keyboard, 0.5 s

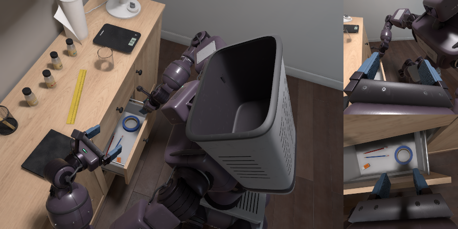R -32 1218 837, -49 86 15, 29 0 96, 55. L -135 775 395, 65 17 74, 75 0 -66, 94. Camera 1835, 8 83 55, 100 -10 0

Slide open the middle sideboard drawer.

R> a14 f48 w22 k1 l2
